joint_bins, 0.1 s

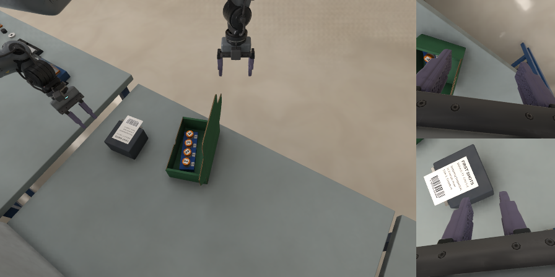R joints -48 37 -70 121 83 -20 -159, 27 -213 172, 54 -19 -82, -34 -94 0, 40. L joints 67 29 -88 86 -69 -16 67, 491 102 230, 4 -16 -99, 96 27 0, 94. Torso joints 650. Base. Camera 661 -535 932, -22 43 -87, 94 32 -7

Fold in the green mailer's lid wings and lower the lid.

128 128 128 128 128 128 128 109 128 128 128 128 128 128 128 255 128 118 124 119
